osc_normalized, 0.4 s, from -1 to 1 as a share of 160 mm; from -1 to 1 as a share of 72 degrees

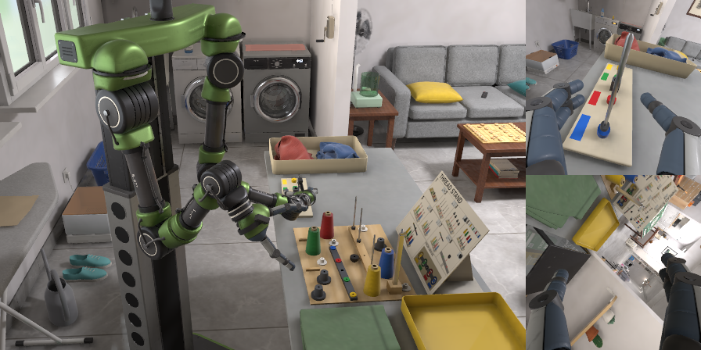R 540 -169 1231, 62 61 -49, -20 73 65, 126, tips 0 -75 146, 12 74 147, -12 74 147. L 186 584 906, -59 76 -26, 77 63 11, 80, tips 0 48 145, 12 -50 147, -12 -49 147. Base. Camera 1007 -1124 1932, -45 77 -45, 87 50 0

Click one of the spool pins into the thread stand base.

[0.000, 0.000, 0.000, 0.000, 0.000, 0.000, -1.00, 0.000, 0.000, 0.000, 0.000, 0.000, 0.000, 0.000, 0.000, 0.000, 0.012, -0.006, 0.116, -0.094, -0.167, 0.095, 0.30, 0.000, -0.089, 0.001, 0.000, 0.089, 0.001, 0.000, 0.085, 0.001, 0.000, 0.000, 0.000]
